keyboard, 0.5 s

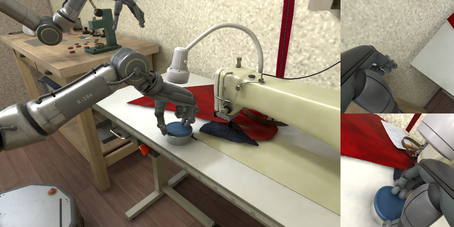R 5 364 563, 5 100 2, 87 -6 49, 53, tips 18 13 148, 28 84 149, 7 84 147, -12 50 67, -26 49 61. L -207 161 1141, 0 100 0, -92 0 -40, 114, tips 18 13 147, 25 -124 148, 5 -124 149, -15 -125 145, -33 -123 122. Camera 414, -2 50 87, 100 4 0

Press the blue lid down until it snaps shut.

R> a1 s1 x22 thumb 0 -2 0 index 0 -2 1 middle 0 -2 0 L> a2 s1
